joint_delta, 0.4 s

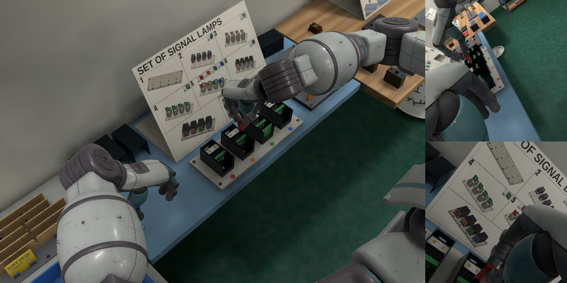R joints 91 26 -73 119 33 -107 74, 647 27 142, -1 -14 -99, 100 -1 0, 0, tips 22 48 153, 30 69 154, 6 68 155. L joints 110 77 -88 105 122 -70 -71, 597 381 165, 0 0 -100, 1 100 0, 62, tips 21 -16 153, 30 -99 155, 5 -99 155. Torso joints 440. Base. Camera 62 722 1173, 44 -44 -78, -71 -71 0

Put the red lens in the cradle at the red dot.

R588397389449554481609500t501513495i500492497m501495498 L500500500500500501500501t500500500i500500500m500500500 B500500500
